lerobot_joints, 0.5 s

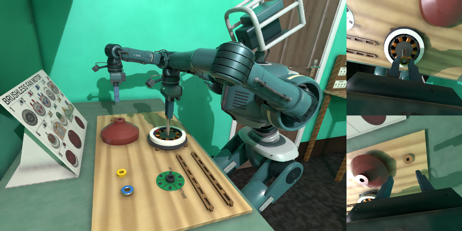R joints 102 38 -91 67 -84 100 -149, 569 -273 139, 0 1 -100, -2 -100 -1, 60. L joints 115 10 -99 97 -66 83 -96, 383 -33 133, 0 0 -100, 0 -100 0, 23. Torso joints 267. Base. Camera 611 671 431, -31 -87 -38, -95 31 5
{"right_j1.pos": 101.8, "right_j2.pos": 37.7, "right_j3.pos": -90.6, "right_j4.pos": 66.8, "right_j5.pos": -83.6, "right_j6.pos": 99.6, "right_j7.pos": -149.1, "right_grip.pos": 55, "left_j1.pos": 115.1, "left_j2.pos": 9.8, "left_j3.pos": -99.1, "left_j4.pos": 96.9, "left_j5.pos": -66.0, "left_j6.pos": 82.9, "left_j7.pos": -96.4, "left_grip.pos": 21, "t1.pos": 266.9, "forward.pos": 0.0, "left.pos": 0.0, "turn_left.pos": 0.0}

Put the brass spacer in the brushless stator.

{"right_j1.pos": 101.9, "right_j2.pos": 37.7, "right_j3.pos": -90.6, "right_j4.pos": 66.8, "right_j5.pos": -83.6, "right_j6.pos": 99.6, "right_j7.pos": -149.1, "right_grip.pos": 55, "left_j1.pos": 111.4, "left_j2.pos": 9.1, "left_j3.pos": -103.6, "left_j4.pos": 99.1, "left_j5.pos": -70.4, "left_j6.pos": 77.3, "left_j7.pos": -94.8, "left_grip.pos": 0, "t1.pos": 266.7, "forward.pos": -0.1, "left.pos": 0.0, "turn_left.pos": 0.0}
